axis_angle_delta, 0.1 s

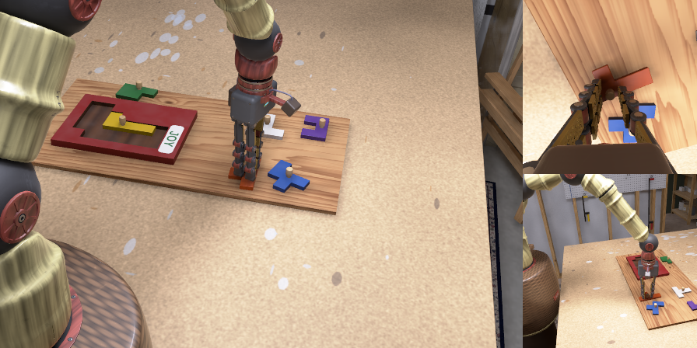R 681 26 45, 0 0 -100, 100 2 0, 24. Base. Camera -283 -512 864, 70 37 -61, 51 -86 6

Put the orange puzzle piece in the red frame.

position: 0.0 0.0 0.0; rotation: -0.86 -0.49 -0.16 0.1; gripper: 0.1
base: 0.0 0.0 0.0
